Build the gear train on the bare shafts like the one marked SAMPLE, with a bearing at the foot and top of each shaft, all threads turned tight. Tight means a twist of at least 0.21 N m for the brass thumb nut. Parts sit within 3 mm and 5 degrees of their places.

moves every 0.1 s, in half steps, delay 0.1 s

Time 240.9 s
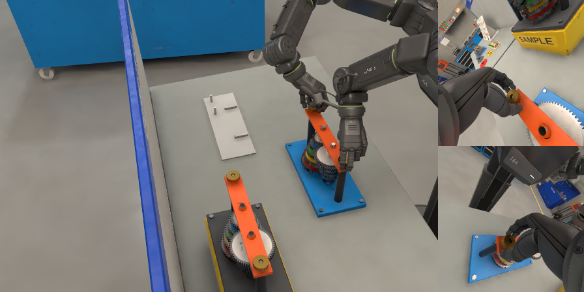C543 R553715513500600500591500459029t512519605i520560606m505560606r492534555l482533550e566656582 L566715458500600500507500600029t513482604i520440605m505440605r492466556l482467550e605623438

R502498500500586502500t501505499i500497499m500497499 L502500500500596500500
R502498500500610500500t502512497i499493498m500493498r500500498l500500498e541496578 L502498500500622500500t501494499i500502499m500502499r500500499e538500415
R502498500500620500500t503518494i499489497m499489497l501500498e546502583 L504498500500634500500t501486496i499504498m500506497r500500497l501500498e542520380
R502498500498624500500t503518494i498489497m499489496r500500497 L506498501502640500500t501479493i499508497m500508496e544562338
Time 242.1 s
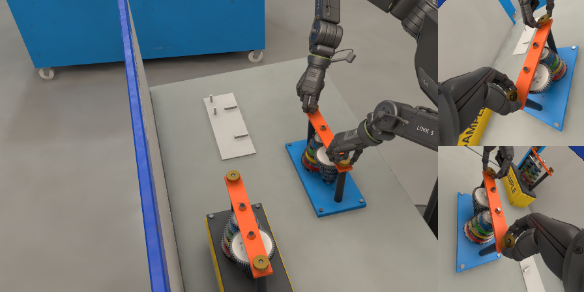C543 R554715513501600501441502419022t512523604i520559605m504557605r492533550l482533545e581648602 L566715459502600498588497452022t514478604i520444605m505443605r492466550l482467545e627650388

R498496496498622504500t503517494r500501499l500501499e460464412 L496498496504632502500
R498496496498624504500e465444386 L496498498504638500500t498482494r500499499l500499499
R498496496500626502500e484412358 L498498500506640499500
R498496498502626502500e510388334 L498498500506642499500
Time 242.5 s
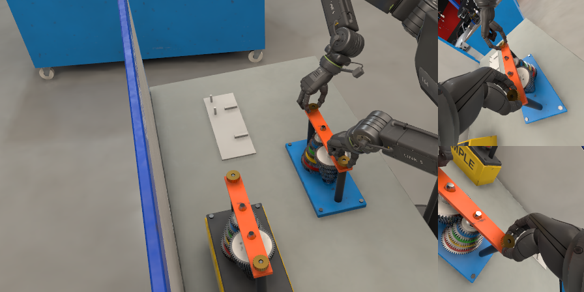C543 R554715513501600500403501474022t511523604i520558605m504557605r492534548l482534543e575643590 L566715458500600497532497405022t516478604i520444605m505443605r492466548l482466544e625660387

R498496498502626500500t504519494i498491498r500501499e538382319 L498498500506642499500e408514559
R498496500502624502500e545408332 L500498502504638498500t496482494r500499499l500499499e408468579
R498496500502618502500 L499498506502632496500e414392616
R498496502502604502500t506520494r499501499l500501500e518480399 L499498506500616496500e429340654
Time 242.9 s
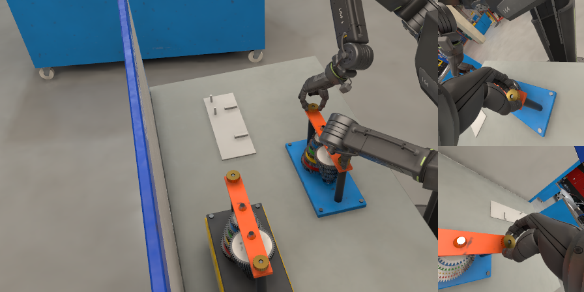C543 R554715512501600499410501543022t510522604i520557605m504557605r492535547l482535543e578626563 L566715458499600499454499411022t515477604i520444605m505443605r492465548l482465543e611662395

R500496504502572500500 L498496504500576498500e457362630
L498494502t496480494i499507498m500508498r499499500
hold
L498496502500504500500
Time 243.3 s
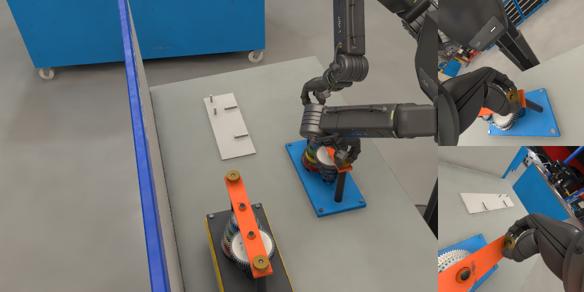C543 R554715512500600500438500579022t511522604i520556605m504557605r491536547l482536543e580623550 L566715458500600500417500445022t514479604i520445605m505444605r492464547l481465542e603642414

Lm500510496
hold
Rt504519494 Lt498483495
R500498502500496500500t502509498i499496499m501497499 L499496506498494500500t499492498i499504499m500505498
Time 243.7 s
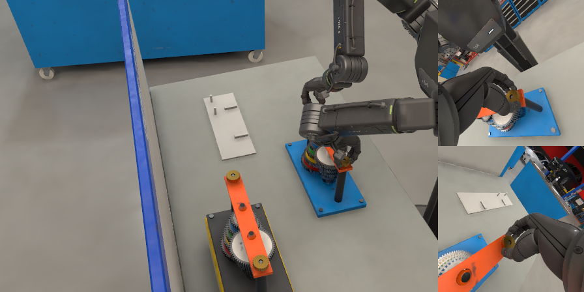C543 R554715512500600500440500580022t512522604i520556605m504557605r491536547l482536543e581623550 L566715457500600500415500447022t513478604i520444605m505442606r491464547l481465542e602640415

R500498502500488500500t500499500i500501500m500501500 L499496506498486500500t500501500i500499500m500500501
R500498502498460500500 L499498506500456500500m500499500e518518462
R500498502498424498500t500499500i500502500m500502500 L500498504500416500500t500501500i500499500m500498500e542538420
R502498502500396498500t500499500i500503500m500502500e511488571 L502498502500382500500t499501500i500498500e567552392
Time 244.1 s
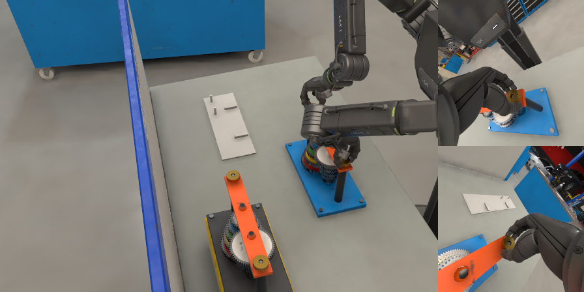C543 R553715512500600500430500571027t511518605i520557605m504558605r491536547l482536543e581623551 L566715458500600500424500435026t513480604i521442605m505441606r491464547l481465542e603641414

R504498502500380500500t500499500i500504500m500504500e495512608 L502498500500366500500t500503500i500497500m500497500e583556388
R506498503500372500500t500497499i500505500m500504500r500498502l500500502e473556650 L502496500502358500500t500505500i499495500m500496500r500500502l500501501e590554398
R506500503500370500500r500498505l501498504e462604681 L502496502502356500500r500500503l501502504e591544414
R502500504498374502500t500498500m501502500r500499504l501497504e472626682 L500496504502360502500m500498499r500501503l500501503e582528438
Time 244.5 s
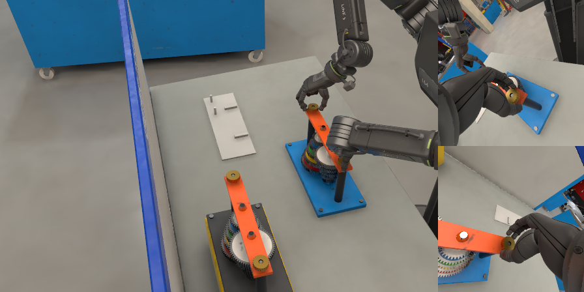C543 R554715512501600500401501512034t512516604i520562605m504562605r491535548l481535544e580624567 L566715457500600498489498401033t513483604i520438606m505437606r491464548l481465543e615649396

R499500506498380502500l500498504e492626662 L499496506502366502500r500502506l501501505e566496466
R499498506498386502500r500500502l500500502 L501494506504372502500
R499498506498392502500t501501500l500500502e520582598 L505496507504380502500l501501503e525450509
R500498504498396502500r500500502 L506496505504386502500e508480505
